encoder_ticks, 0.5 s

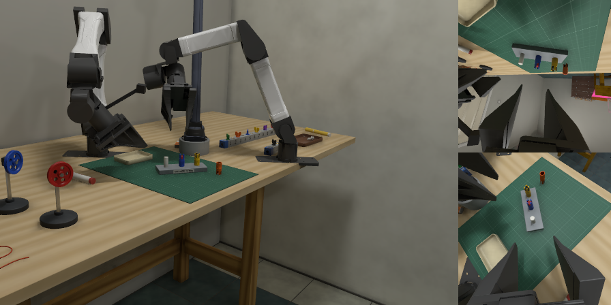R joints 5 -6 131 62 53 77, 241 -146 895, -16 59 -79, 96 27 1, 68. L joints 93 25 83 87 141 108, 150 -48 917, 78 12 -61, -15 99 0, 45. Camera 1384 -18 1186, -96 9 -27, 8 100 5
2107,1980,3537,2759,2651,2921,68,3102,2332,2990,3033,3653,3278,45

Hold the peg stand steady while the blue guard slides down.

done
